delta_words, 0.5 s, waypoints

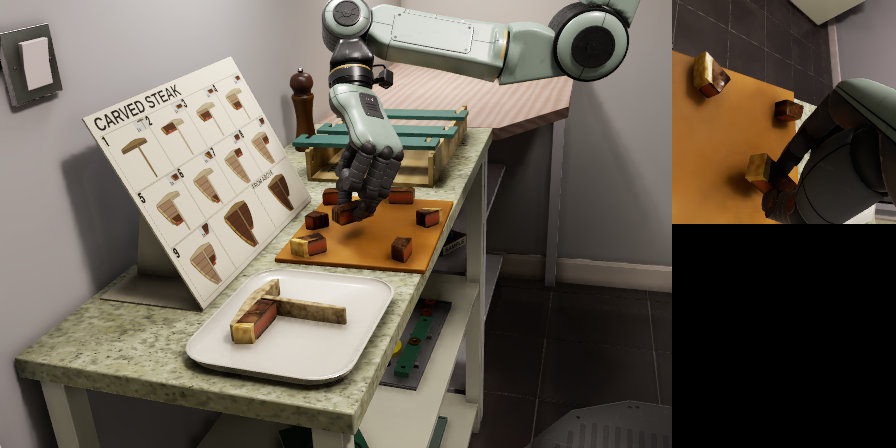R 0 378 952, -38 92 -9, 54 14 -83, 6, tips 19 38 148, 21 73 150, 8 52 86, -13 48 77. Camera 437, -3 39 92, 100 7 0

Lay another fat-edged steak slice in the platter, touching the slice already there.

R left 7 up 28 near 35 tipnear 5 cw 19 tipleft 8 close 6t500505499i501494499m500500494r500501494
